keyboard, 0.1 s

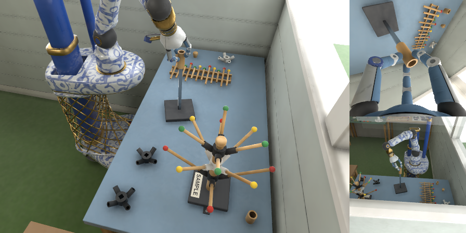R 26 497 835, 28 87 42, 49 -50 71, 26, tips 0 -21 147, 20 7 152, -20 7 151. Base. Camera 819, 1 71 70, 100 -1 0

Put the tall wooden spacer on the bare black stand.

> f9 x15
